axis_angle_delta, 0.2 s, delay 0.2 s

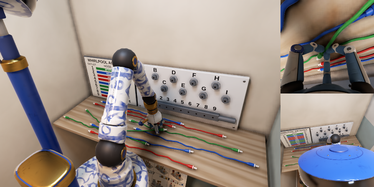R 483 20 897, 14 -9 -99, 85 51 7, 2, tips 0 -17 132, 5 1 133, -5 1 133. Base. Camera -286 -366 1655, 73 46 -50, 50 -87 -7

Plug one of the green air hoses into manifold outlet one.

position: 1.1 4.9 3.3; rotation: -0.03 0.03 1.00 18.5; gripper: 0.5; thumb: 0.0 1.1 -0.6; index: -1.7 -0.7 -1.4; middle: 1.6 -0.8 -1.3
base: 0.0 0.0 0.0
